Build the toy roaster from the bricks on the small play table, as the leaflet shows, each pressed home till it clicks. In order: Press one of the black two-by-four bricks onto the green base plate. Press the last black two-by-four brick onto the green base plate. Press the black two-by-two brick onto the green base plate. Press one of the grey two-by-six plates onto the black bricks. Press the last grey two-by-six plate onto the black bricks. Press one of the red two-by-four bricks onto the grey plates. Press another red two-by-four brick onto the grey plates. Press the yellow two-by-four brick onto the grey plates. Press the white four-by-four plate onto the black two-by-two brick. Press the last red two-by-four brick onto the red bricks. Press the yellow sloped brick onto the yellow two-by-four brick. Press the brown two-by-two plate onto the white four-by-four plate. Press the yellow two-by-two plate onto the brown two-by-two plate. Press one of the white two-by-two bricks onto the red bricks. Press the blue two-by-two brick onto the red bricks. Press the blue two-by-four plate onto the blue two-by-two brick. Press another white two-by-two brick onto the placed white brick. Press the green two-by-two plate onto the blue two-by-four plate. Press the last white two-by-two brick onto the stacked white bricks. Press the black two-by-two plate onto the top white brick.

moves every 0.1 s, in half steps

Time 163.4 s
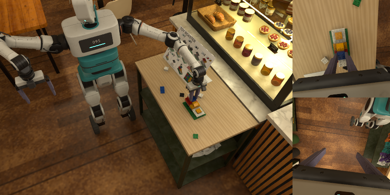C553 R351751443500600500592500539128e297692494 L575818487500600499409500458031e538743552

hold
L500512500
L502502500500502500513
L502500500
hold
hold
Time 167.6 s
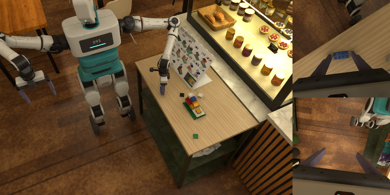C553 R351751442500600500592500539128e297692494 L524837524499600500498500600084e542740591

L500502500500500500460
hold
hold
L500498500500500498460
L500494500500500498490
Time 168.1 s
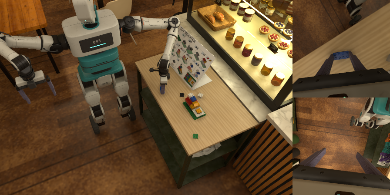C553 R351751442500600500592500539128e297692494 L524838524499600500498500600063e542740590

L500474500500500500490
L502454498500496502490
L515446489500476500500
L530448479500454500500
L539452471500446500500
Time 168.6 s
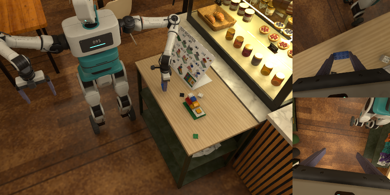C553 R351751442500600500592500539128e297692494 L528826521500600499480501598063e542737592

L543456470502446500500
L545460468500446500500
L547464464500444500500
L547468464500444500500
L549470464500446498500
